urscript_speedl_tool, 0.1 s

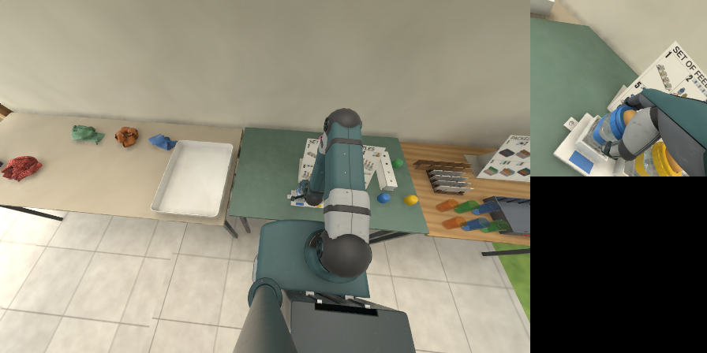R 214 940 397, 0 100 0, 13 0 99, 48, tips 15 15 124, 24 79 126, 6 79 125. Base. Camera 1036, 0 88 47, 100 0 0

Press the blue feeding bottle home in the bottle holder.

speedl(in_tool([0.000, 0.001, -0.021, 0.00, 0.00, 0.00]), a=5)
rq_move(100)
set_thumb([0.001, -0.054, 0.000])
set_index([0.000, 0.048, 0.000])
set_middle([0.000, 0.048, 0.000])
set_base([0.000, 0.000, 0.00])
